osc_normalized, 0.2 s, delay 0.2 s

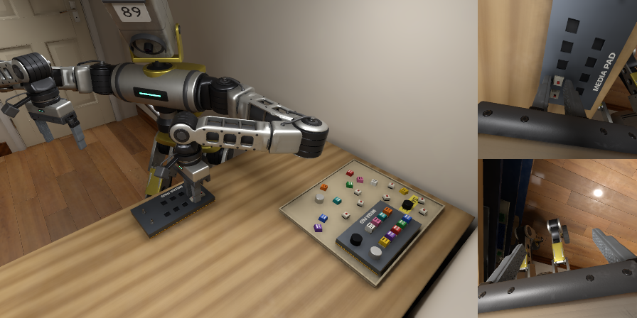R 306 -175 138, 0 0 -100, 0 -100 0, 110. L 297 216 39, 0 0 -100, -51 -86 0, 21. Base. Camera 775 509 563, -76 -26 -59, -32 95 0

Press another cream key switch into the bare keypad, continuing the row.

[0.000, 0.000, 0.000, 0.000, 0.000, 0.000, -1.00, -0.056, 0.298, 0.011, 0.000, -0.002, -0.024, 0.61, 0.000, 0.000, 0.000]
